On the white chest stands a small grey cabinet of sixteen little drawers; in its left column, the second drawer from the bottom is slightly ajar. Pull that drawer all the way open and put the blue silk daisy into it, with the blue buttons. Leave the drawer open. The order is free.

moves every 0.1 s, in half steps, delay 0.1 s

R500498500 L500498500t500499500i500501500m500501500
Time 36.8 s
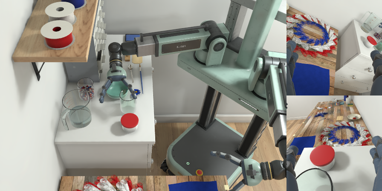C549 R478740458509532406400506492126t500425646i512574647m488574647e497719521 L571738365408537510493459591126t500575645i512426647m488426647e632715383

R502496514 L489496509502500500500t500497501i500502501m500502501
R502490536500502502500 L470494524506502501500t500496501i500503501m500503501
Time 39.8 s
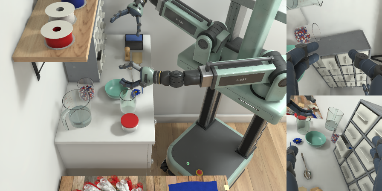C549 R483715556457532416412463530126t500425646i512574647m488574647e528700592 L480730491404513524493403524048t500532646i512467647m488467647e564720474

L454536628524486497500t500495500i500505500m500505500
L458542628524486497500t500495500i500505500m500505500
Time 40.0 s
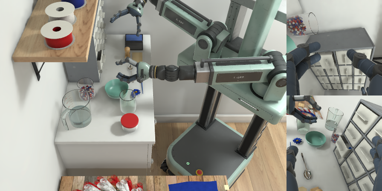C549 R483715556457532416412463530126t500425646i512574647m488574647e528700592 L477732498403512522492402519043t500530646i512470647m488470647e561723484

L462548627522486498500t500495500i500505500m500505500
L466554625522484498500t500496500i500505500m500505500
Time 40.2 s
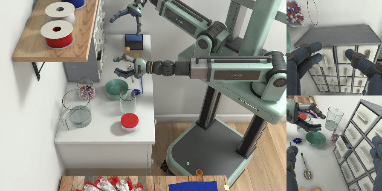C549 R483715556457532416412463530126t500425646i512574647m488574647e528700592 L472737512402511518490401510036t500526646i512473647m488473647e557726494

L472554610518486498500t500499500i500501500m500501500
L480548593514488500500t500496499i500503500m500503500
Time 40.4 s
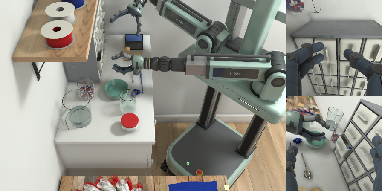C549 R483715556457532416412463530126t500425646i512574647m488574647e528700592 L470740519402511515490401506033t500525646i512475647m488475647e555730504

L489534562508492501500t500499500i500501500m500501500
L496518533t500496499i500503499m500503499
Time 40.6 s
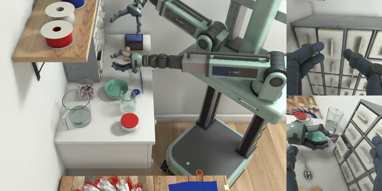C549 R483715556457532416412463530126t500425646i512574647m488574647e528700592 L469744526401510512490401502031t500523645i512476647m488476647e553733511

L499506510502498500500t500500501i500501500m500501500
Lt500501500i500501500m500501500
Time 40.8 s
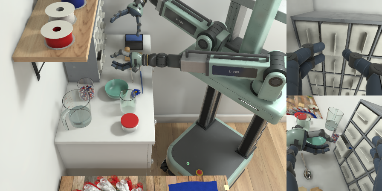C549 R483715556457532416412463530126t500425646i512574647m488574647e528700592 L469745527401510511490401501029t500523645i512476646m488476646e553734512

L500498498
hold
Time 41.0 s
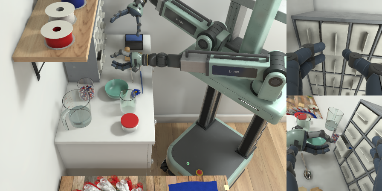C549 R483715556457532416412463530126t500425646i512574647m488574647e528700592 L469745527401510511490401501030t500524645i512477646m488477646e553734512

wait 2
R502498496 L502496496
R501496494 L501496494
hold
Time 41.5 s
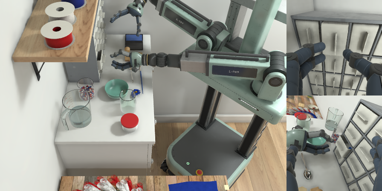C549 R483715556457532416412463530126t500425646i512574647m488574647e528700592 L469745527401510511490401501030t500524645i512477646m488477646e553734512

hold
L500498498
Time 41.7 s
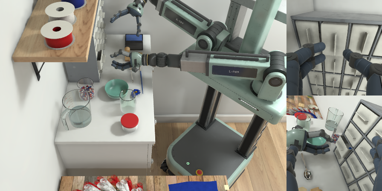C549 R483714556457532416412463530126t500425646i512574647m488574647e528699592 L469745527401510511490401501030t500524645i512477646m488477646e553734512

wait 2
L492498499
L480498498t500497499i500502499m500502499
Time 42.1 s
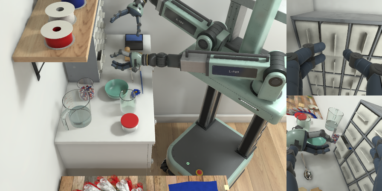C549 R483714556457532416412463530126t500425646i512574647m488574647e528699592 L469745527401510511490401501030t500524645i512477646m488477646e552734512

L466500498t500496500i500504500m500504500
L458500499t500496500
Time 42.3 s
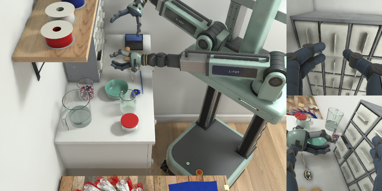C549 R483714556457532416412463530126t500425646i512574647m488574647e528699592 L467745527401510511490401501028t500523645i512477646m488477646e550734512

L456500499t500497501i500503501m500503501
L460500499t500496500i500504500m500504500
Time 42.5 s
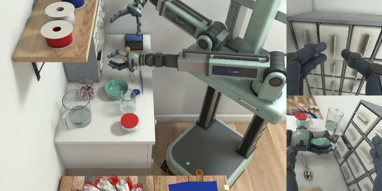C549 R483714556457532416412463530126t500425646i512574647m488574647e528699592 L463745527401510511490401501023t500520645i512480646m488480646e546734513

L470500497t500496500i500505500m500505500
L479500496t500495500i500505500m500505500
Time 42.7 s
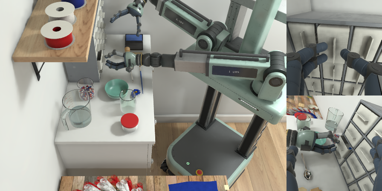C549 R483714556457532416412463530126t500425646i512574647m488574647e528699592 L460745527401510511490401501019t500518645i512482647m488482647e543734513

Lt500496500i500505500m500505500
L496498496t500496500i500505500m500505500
